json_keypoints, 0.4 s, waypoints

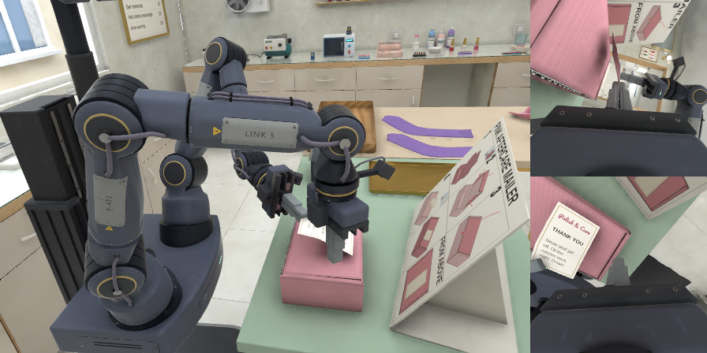R 482 -204 131, 0 0 -100, 53 -85 0, 0. L 418 -76 127, 59 -79 -14, 21 -2 98, 0. Base. Camera 463 -723 545, -16 88 -45, 99 14 -7
{"right": {"points": [482.3, -203.9, 250.8, 476.5, -196.0, 130.7, 487.0, -213.0, 130.8]}, "left": {"points": [346.8, 19.5, 143.7, 420.1, -75.8, 136.5, 415.8, -75.4, 116.7]}, "base": [0.0, 0.0, 0.000]}

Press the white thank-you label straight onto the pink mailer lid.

{"right": {"points": [491.6, -155.4, 238.7, 485.8, -147.3, 118.7, 496.5, -164.6, 118.8]}, "left": {"points": [337.7, 20.0, 118.3, 411.9, -74.6, 111.3, 407.6, -74.3, 91.4]}, "base": [0.0, -0.1, 0.000]}
